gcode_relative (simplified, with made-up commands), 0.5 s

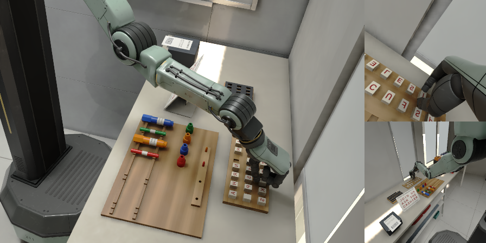R 830 -156 36, 0 0 -100, 99 13 0, 4, tips 20 40 148, 21 74 149, 8 52 85, -14 48 75. Base. Camera 767 -869 805, -20 72 -67, 93 36 11

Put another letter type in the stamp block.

G91 G1 X-0.6 Y0.8 Z26.1 A0.0 B0.0 C0.0 S0.0
M100 (middle) 0.1 -0.3 -5.9
M100 (ring) 0.0 1.3 -3.9
